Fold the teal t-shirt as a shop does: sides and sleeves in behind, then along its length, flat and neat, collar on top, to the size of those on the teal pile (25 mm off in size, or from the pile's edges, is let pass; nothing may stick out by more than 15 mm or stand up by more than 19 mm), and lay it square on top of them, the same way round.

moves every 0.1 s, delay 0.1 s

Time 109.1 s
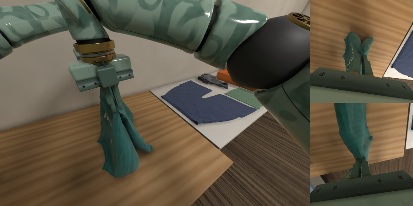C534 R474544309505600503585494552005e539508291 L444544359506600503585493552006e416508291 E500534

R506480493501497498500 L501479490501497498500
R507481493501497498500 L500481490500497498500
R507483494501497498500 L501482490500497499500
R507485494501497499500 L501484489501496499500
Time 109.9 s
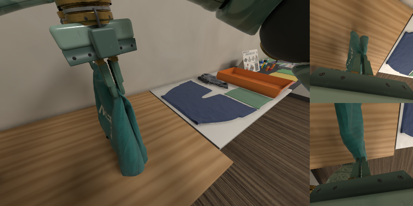C534 R479530304509599507579488560005e541497284 L445530351510599507580488560006e411501285 E500534

R510493494501495499500 L501492487501494499500
R510493493501494498500 L501493485501494499500
R511493493501493498500 L500493484501493498500
R511494494501492498500 L500494483501492498500
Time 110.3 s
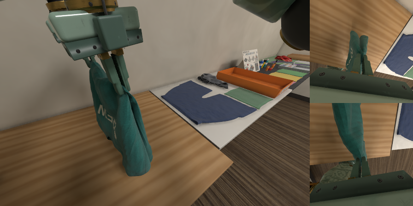C534 R483527302510599509574486565005e545494282 L445527345510599509574486565006e406500281 E500534

R512494495501492499500 L500494483501492499500
R512495495502491499500 L501495482501492499500
R513495495502491498500 L501495481501491499500
R512495495501491498500 L500495481501491499500
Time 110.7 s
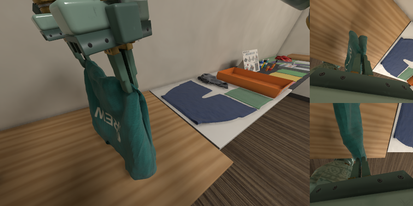C534 R488525300511599513566483574005e550491281 L445525338511599513566483573006e400500277 E500534

R512495496501491499500 L500496481501491499500
R512497496501491499500 L501497481501491499500
R512498496501491499500e514501502 L502497480500490499500
R511498496500491500500 L502497480500491499500
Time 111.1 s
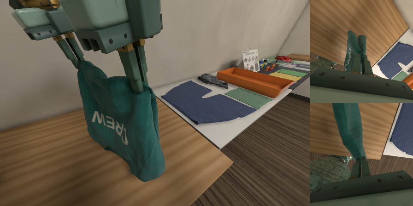C534 R493524298511598516555481581005e556490280 L445524331511598516555481581006e395500273 E500534

R511498496500491500500 L502498481500492500500
R511499496500492500500 L503500482500492500500
R510499496500492500500 L504500481499492500500
R510499496500492500500 L503499481499492500500
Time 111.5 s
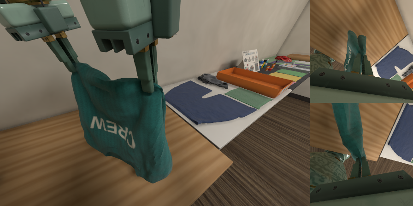C534 R498523297509598518544480588005e562491281 L446523323509598518544480587006e391501270 E500534

R510499496500492499500 L503499481500492500500
R510499496500492499500 L504499481500492500500
R509499496500492500500 L504499481500492500500
R509499497500492500500 L504499483499492500500
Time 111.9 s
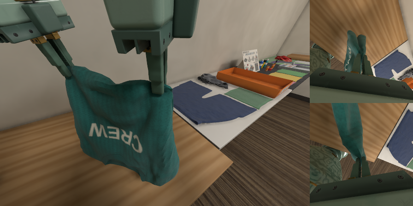C534 R502523295507598519533480592005e567491281 L448523315507598519533480592006e389500268 E500534

R508500497500493500500 L504500484499493500500
R507499497500494500500 L504500485500494500500
R506499497500494500500 L504499486500494500500
R506499497500494500500 L504499487500494500500
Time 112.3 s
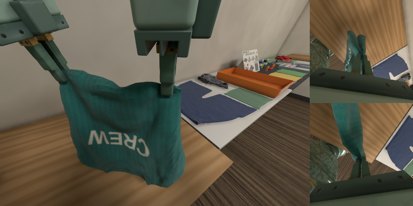C534 R506523294505598519523480595005e571491281 L449524308505598519523480595006e388500267 E500534

R506500498500495500500 L503500488500495500500
R505499498500496500500 L503500489500496500500
R504499498500496500500 L503499490500496500500
R503499498500496500500 L503499491500497500500
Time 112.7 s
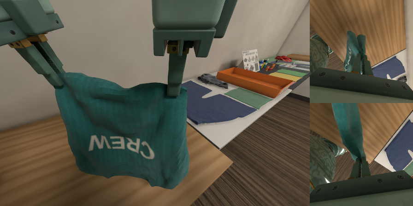C534 R508523294503598520516480597005e575492281 L451524303503598520516480597006e388500266 E500534

R503500498500497500500 L502499493499497500500
R502499499500498500500 L502499494
R502499499500498500500 L502499495500498500500
L501500497
